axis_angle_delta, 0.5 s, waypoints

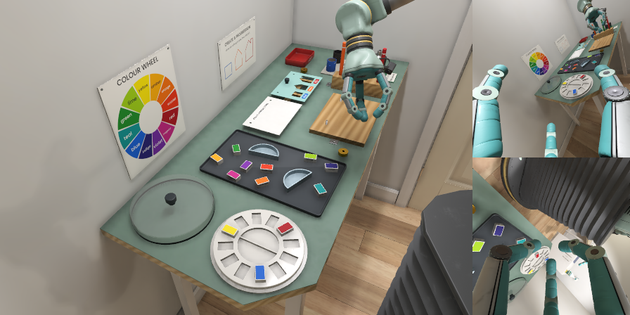R 195 -438 996, -3 71 -70, 12 70 71, 32, tips 0 -27 146, 19 11 145, -19 11 145. L 425 106 1051, 23 -97 -7, -97 -22 -4, 142, tips 0 82 147, 71 -41 147, -71 -41 147. Base. Camera 476 229 1460, 4 -75 -66, -100 0 -6

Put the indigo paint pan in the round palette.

right position: -0.5 -2.5 -1.5; rotation: -0.38 -0.35 0.86 37.8; gripper: 3.7; thumb: 0.0 0.0 0.1; index: 0.3 0.3 0.2; middle: -0.3 0.3 0.2
left position: 0.0 -0.1 -0.1; rotation: -0.75 -0.64 -0.14 0.1
base: 0.1 0.0 0.0
